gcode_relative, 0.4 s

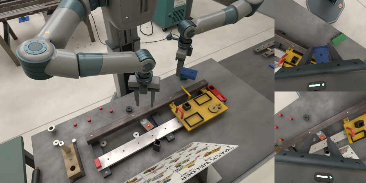R 504 -196 178, 0 0 -100, 62 78 0, 57. L 392 114 150, 0 0 -100, -59 81 0, 59. Base. Camera 926 -448 835, -58 30 -76, 51 86 -5

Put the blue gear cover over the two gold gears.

T2 G91 G1 X79.8 Y-2.3 Z0.9 A0.1 B0.0 C15.1 S48.6
